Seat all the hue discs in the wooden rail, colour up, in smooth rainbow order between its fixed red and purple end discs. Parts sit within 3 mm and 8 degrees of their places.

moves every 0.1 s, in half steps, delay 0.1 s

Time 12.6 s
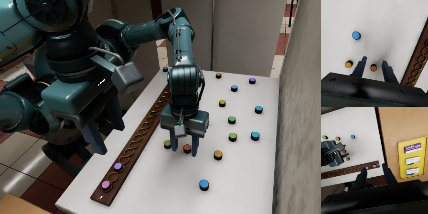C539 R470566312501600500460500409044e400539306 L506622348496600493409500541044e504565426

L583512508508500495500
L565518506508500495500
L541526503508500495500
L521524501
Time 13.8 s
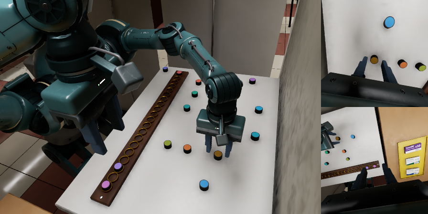C539 R470566313501600500460500409044e400539306 L524630349500600500409500541032e502574421

L500512500
hold
hold
hold
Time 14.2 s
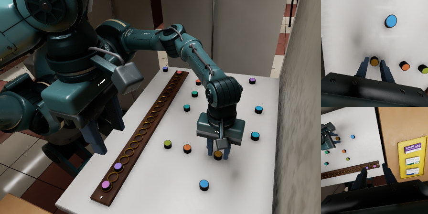C539 R470566312501600500460500409044e400539306 L524632349500600500409500541032e502574421

L500500500500500500483
hold
hold
hold
hold
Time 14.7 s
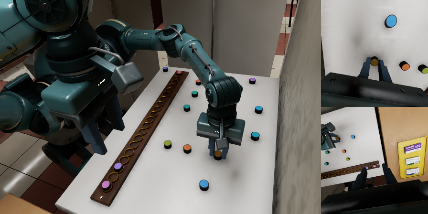C539 R470566313501600500460500409044e400539306 L524632349500600500409500541022e502574421

hold
L500492500
L500478500
L497462508e499470509
L490450522
L482452546
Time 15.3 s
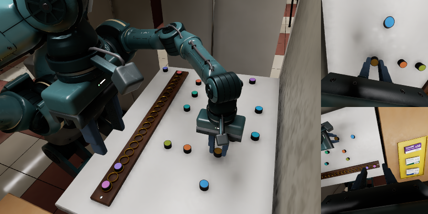C539 R470566312501600500460500409044e400539306 L524626350500600500409500541022e503569424

L472466573
L466480590
L462492599e534462605
L460498603502500501500
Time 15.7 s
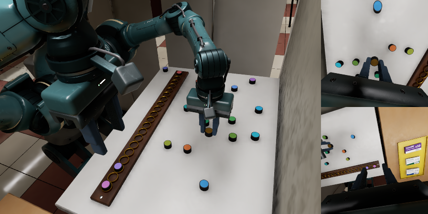C539 R470566313501600500460500409044e400539306 L518620366500600499409500541022e512559444

L458500606
L459500607
L461502605e504482598
L462502604
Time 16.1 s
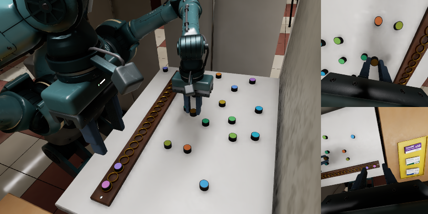C539 R470566313501600500460500409044e400540306 L509620389500600499409500541022e515555467

L460500603
L461500605501500498500
L461502605
L461502601e479506596
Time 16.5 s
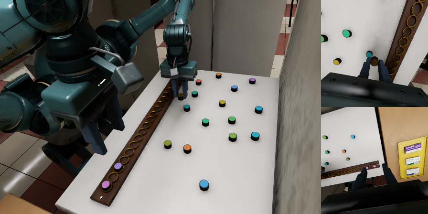C539 R470566312501600500460500409044e400540306 L501620412501600499409501540022e513555488

L465504592e475508586
L472510577e477514573
L480520554
L488522533
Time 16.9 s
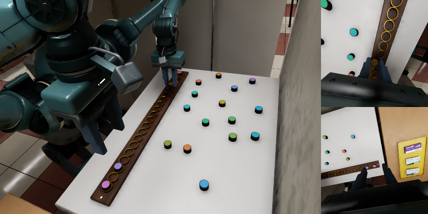C539 R470566313501600500460500409044e400539306 L494621430500600499409501540022e508558504

L495516516502500501500
L500510504
hold
hold
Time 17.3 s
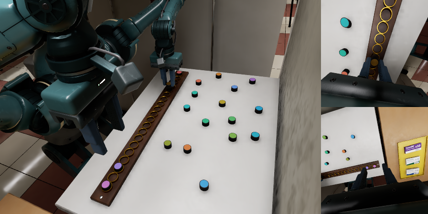C539 R470566312501600500460500409044e400539306 L493624433500600500409500540022e508559506

hold
L497506501
L496514500
L497518501
L500516500
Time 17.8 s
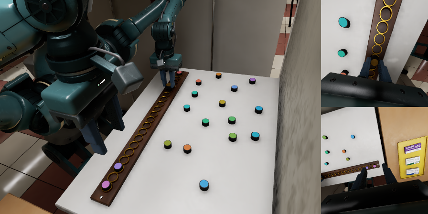C539 R470566313501600500460500409044e400539306 L492626433500600500409500541022e509560505

L500514500
L500512500
hold
hold
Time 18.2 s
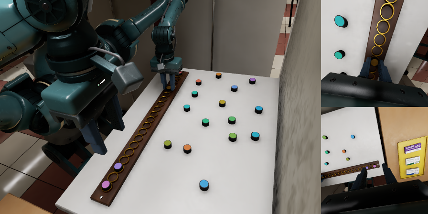C539 R470566313501600500460500409044e400539306 L492629433500600500409500540022e509561505

L500502500500500500510
hold
hold
hold
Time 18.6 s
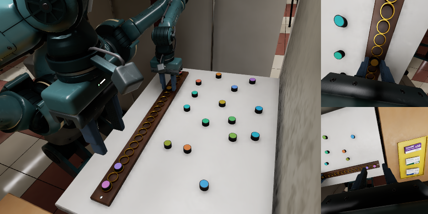C539 R470566313501600500460500409044e400539306 L492629433500600500409500540032e509561505

L500498500500500500512
L503486499
L507474500497500501500
L525470502494500501500
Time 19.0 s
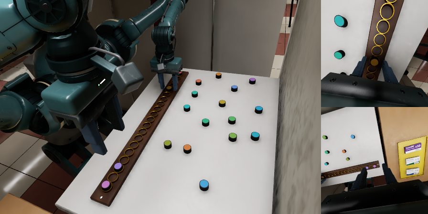C539 R470566312501600500460500409044e400539306 L492627433500600500409500541044e509561506

L548472503493500503500
L574480503491500506500e488516530
L592488502490500505500
L600494503488500504500
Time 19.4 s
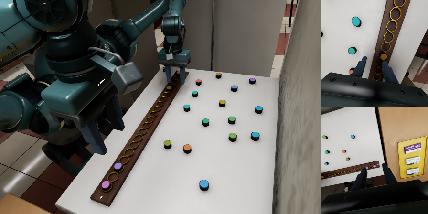C539 R470566312501600500460500409044e400539306 L505622433497600494409499540044e506564512

L602498504488500504500
L602500504491500503500
L602500504491500503500e508508491
L600500503488500504500e510508488
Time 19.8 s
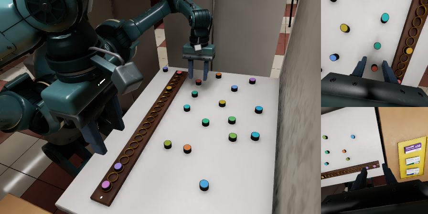C539 R470566313501600500460500409044e400539306 L527622434493599486409499541044e507568513

L599500502488500504500e515508481
L599502502489500502500e520510473
L602500501489500502500e523508465
L602500501488500504500e525510457
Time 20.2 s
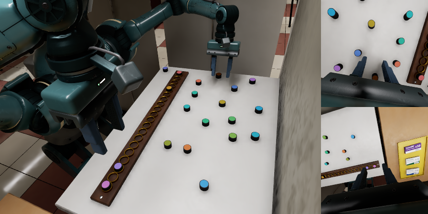C539 R470566313501600500460500409044e400539306 L548622434489597478409499541044e511570507

L600502500488498504500e529514447
L590508501489498502500e527516446
L575514501489500502500e525516447
L552522500491500503500
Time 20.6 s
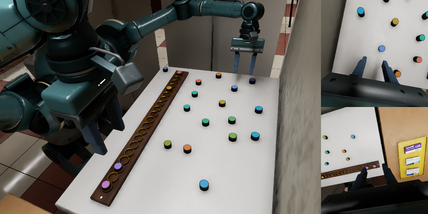C539 R470566312501600500460500409044e400540306 L569623435486594469408500540044e517573496

L532528499493500503500
L516522498
L506512499
L501504498
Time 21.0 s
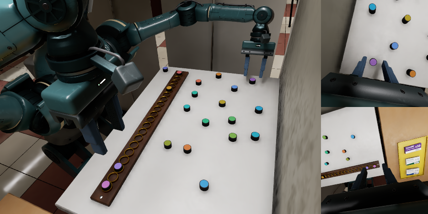C539 R470566313501600500460500409044e400540306 L575627435484593466409499541044e519576492

hold
hold
L500510500500500500496
L500520500500500500488
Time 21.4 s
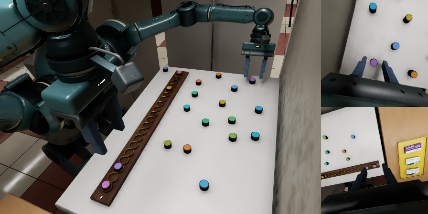C539 R470566312501600500460500409044e400540306 L575628435485593466409500541040e519577492

L500520500
L500512500
L500506500
hold
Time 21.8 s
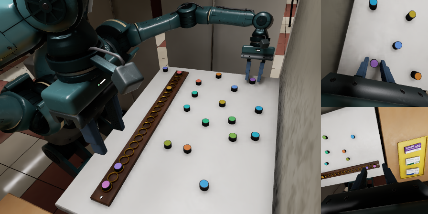C539 R470566313501600500460500409044e400540306 L575631435484593466409500541032e519578492

hold
L500500500500500500482
hold
hold
hold
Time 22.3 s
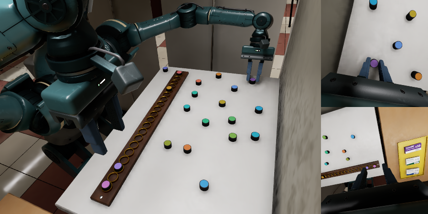C539 R470566313501600500460500409044e400540306 L575632435484593466409500541023e519578492

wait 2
L500492500
L500480500
L493464493
L479450484
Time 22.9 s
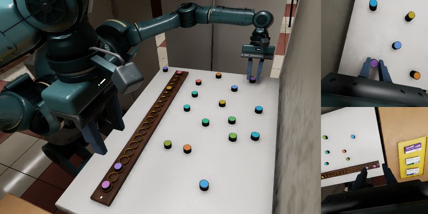C539 R470566313501600500460500409044e400540306 L575629435485593466409500541022e519577492

L460452470
L437464450e487470520
L421480435
L416492431
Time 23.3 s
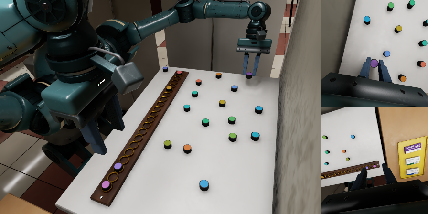C539 R470566313501600500460500409044e400539306 L564620426485593466409500540022e516571496

L416498431
L414500430e499486494
L414500430500500500500e500482486
L412500429e502482478
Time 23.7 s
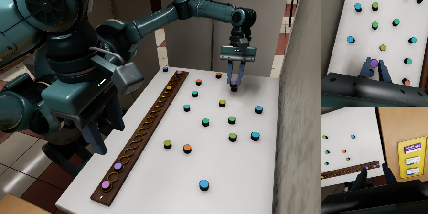C539 R470566313501600500460500409044e400539306 L546619411485593466409500540022e516568495

L413500432e504484472
L414500430e505482463
L414500430e505482456
L414500430e505480448
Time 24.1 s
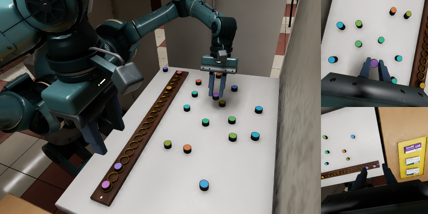C539 R470566313501600500460500409044e400540306 L527620396485593466408500540022e517564487

L414500430e504480443
L414500430e501478436
L413500432e497478431
L415498433e493478426
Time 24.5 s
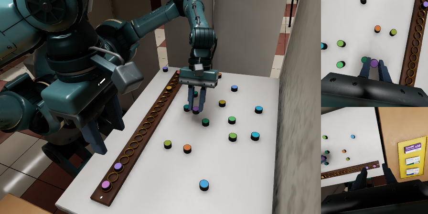C539 R470566313501600500460500409044e400539306 L508620382485593466408500540022e517559473

L416498431e488478423
L414500430e482478417
L412500429e477482414
L413500432e472484415
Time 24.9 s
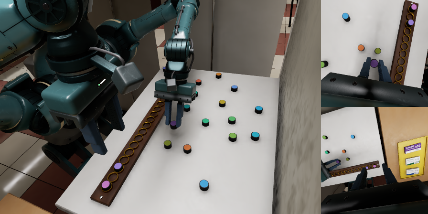C539 R470566312501600500460500409044e400539306 L490620367485593466409500540022e513555455

L415500433e467486415
L416498431e460488415
L414500430e453490415
L413500432e449496417
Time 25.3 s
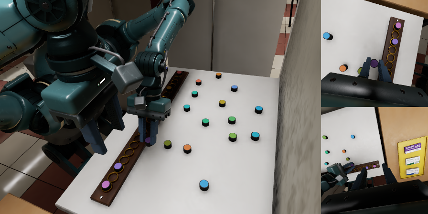C539 R470566313501600500460500409044e400540306 L471619352485593466409500540022e504552437

L418500435499500502500e449500424
L426504441e449504431
L442510453
L460518470500500500500
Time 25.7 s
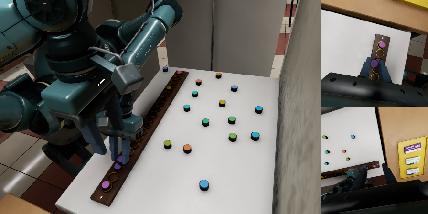C539 R470566312501600500460500409044e400539306 L454620338485593466409500541022e494553422

L478520483
L491516492
L499508497
hold
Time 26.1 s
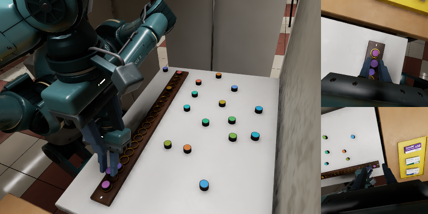C539 R470566312501600500460500409044e400539306 L450624335485593466409500540022e491555419

hold
hold
L499508502
L501514503
L500516500
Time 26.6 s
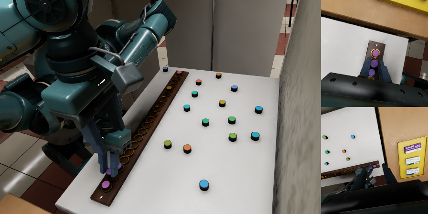C539 R470566313501600500460500409044e400539306 L450625335485593466409500541022e492555419

L500516500
L500516500
L500512500
L500506500
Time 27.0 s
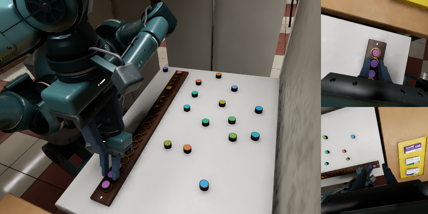C539 R470566312501600500460500409044e400539306 L450628335485593466409500541022e492557418

hold
hold
L500502500500500500510
hold
hold
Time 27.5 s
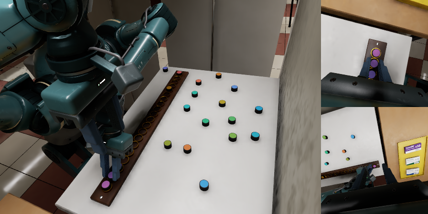C539 R470566313501600500460500409044e400540306 L450629335485593466409500540030e492557418

hold
L502492501500500500512
L503480499500498500500
L516472498500496500500e499484509
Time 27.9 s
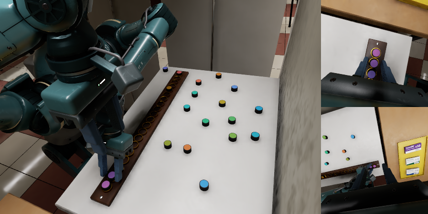C539 R470566312501600500460500409044e400539306 L450628335485593466408500540044e492556419

L538470493500494500500
L563476491500492500500
L585486486500492500500
L598494485502490501500e525518516
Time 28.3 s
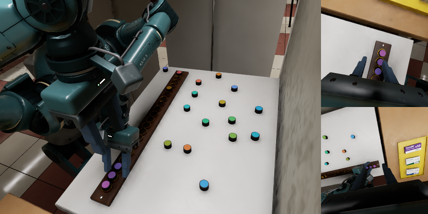C539 R470566313501600500460500409044e400539306 L460622334487593465407500536044e496556422

L602498485500488500500e521518511
L601500484500488500500e519522507
L601500484500490500500e517526504
L601500484500490500500e513528499
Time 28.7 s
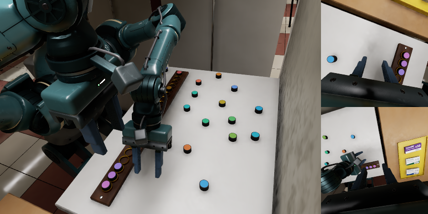C539 R470566313501600500460500409044e400539306 L482622330489593464404499528044e500561423

L601502484500488500500e508530495
L595506485500488500500e501528491
L584510488499490497500
L564516489499490497500
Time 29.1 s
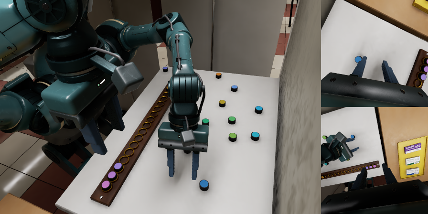C539 R470566312501600500460500409044e400540306 L503622327492593463402499520044e501568421

L543524492500492500500
L522526495500494500500
L508518498
L502508501
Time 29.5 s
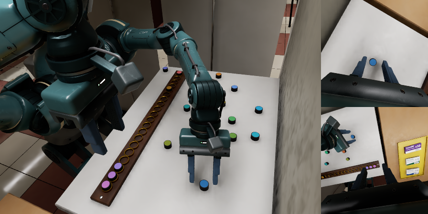C539 R470566312501600500460500409044e400539306 L511627325494593463401500515044e500572419

hold
hold
hold
hold
L500510500500500500496
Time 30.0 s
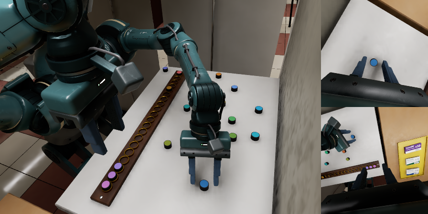C539 R470566313501600500460500409044e400539306 L511628326494593463401500515044e501572420

L500518500500500500488
L500520500
L500514500
hold
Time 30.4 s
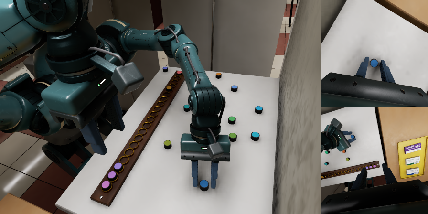C539 R470566313501600500460500409044e400539306 L511631326494593463401500515032e501574420

hold
L500500500500500500483
hold
hold
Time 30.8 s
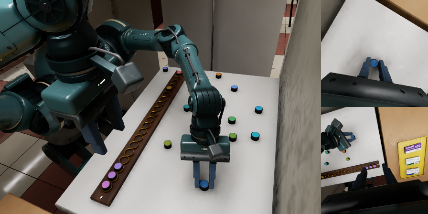C539 R470566313501600500460500409044e400539306 L511631326494593463401500515023e501574420

hold
L501498498
L500486500500502500500
L497472501
L487458509500504500500
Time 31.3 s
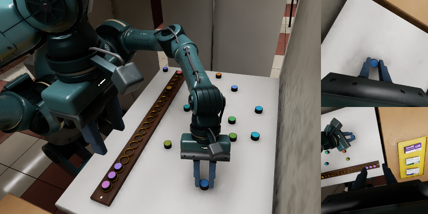C539 R470566312501600500460500409044e400539306 L511628326494593463401500516022e501573420

L473450520500508500500e508456524
L449456539500510500500e517446544
L429472554500510500500e523446557
L418488561500510500500e521454556
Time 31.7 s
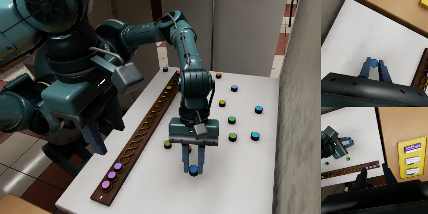C539 R470566312501600500460500409044e400540306 L501620333492593463402500522022e504563428

L416496565502512501500e515460550
L413500565502512501500e510464544
L416500565502510501500e503466540
L417500563500510500500e499468535
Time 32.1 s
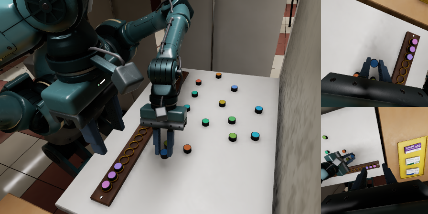C539 R470566312501600500460500409044e400540306 L482619347489593464405500530022e506554439

L417502563500512500500e497468531
L423504557502512501500e495472523
L433508549502510501500
L451516535502508501500
